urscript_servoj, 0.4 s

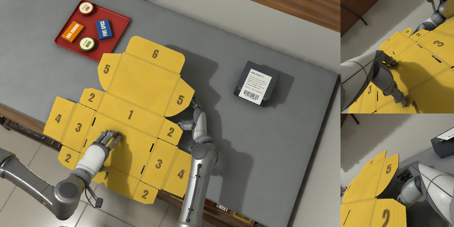R joints 33 36 -20 68 106 -38 7, 776 -232 35, 10 93 -36, 99 -8 7, 104, tips 9 -10 133, 25 113 135, 6 112 136, -11 113 131. L joints 47 13 -87 101 -18 -96 98, 555 -97 16, 45 -1 -89, -89 0 -45, 104, tips 9 10 133, 25 -113 135, 7 -113 135, -11 -113 131. Torso joints 749. Base. Camera 327 -431 1253, 33 16 -93, 42 -91 -1
servoj([0.5815, 0.6271, -0.3452, 1.1825, 1.8454, -0.6560, 0.1221]) # right
rq_move(0) # right
set_thumb([0.009, -0.010, 0.133]) # right
set_index([0.025, 0.113, 0.135]) # right
set_middle([0.006, 0.112, 0.136]) # right
set_ring([-0.011, 0.113, 0.131]) # right
servoj([0.8117, 0.2284, -1.5141, 1.7652, -0.3223, -1.6686, 1.7047]) # left
rq_move(0) # left
set_thumb([0.009, 0.010, 0.133]) # left
set_index([0.025, -0.113, 0.135]) # left
set_middle([0.007, -0.113, 0.135]) # left
set_ring([-0.011, -0.113, 0.131]) # left
set_torso([0.749])
set_base([0.000, 0.000, 0.0000])

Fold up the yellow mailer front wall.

servoj([0.5965, 0.6093, -0.3883, 1.2034, 1.8051, -0.6165, 0.1705]) # right
set_index([0.025, 0.112, 0.135]) # right
set_middle([0.007, 0.112, 0.136]) # right
servoj([0.8301, 0.2296, -1.4189, 1.7938, -0.1118, -1.6622, 1.6274]) # left
set_thumb([0.009, 0.009, 0.134]) # left
set_index([0.025, -0.112, 0.135]) # left
set_middle([0.006, -0.112, 0.135]) # left
set_torso([0.748])
set_base([0.000, 0.000, 0.0002])
